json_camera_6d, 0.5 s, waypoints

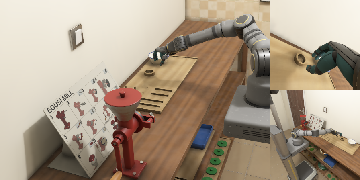R 122 -149 1956, -13 71 69, -57 -63 53, 30, tips 13 18 104, 18 61 105, 3 61 105. Base. Camera 909, -8 -88 -47
{"arm": {"position": [0.122, -0.149, 1.956], "rotation": [-0.809, 0.329, -0.486, -0.573, -0.625, 0.530], "gripper": 0.030, "thumb": [0.013, 0.018, 0.104], "index": [0.018, 0.061, 0.105], "middle": [0.003, 0.061, 0.105]}, "base": [0.000, 0.000, 0.000]}

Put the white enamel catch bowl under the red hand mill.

{"arm": {"position": [0.123, -0.149, 1.958], "rotation": [-0.810, 0.328, -0.487, -0.572, -0.625, 0.531], "gripper": 0.030, "thumb": [0.013, 0.018, 0.104], "index": [0.018, 0.061, 0.105], "middle": [0.003, 0.061, 0.105]}, "base": [0.003, -0.099, 0.000]}
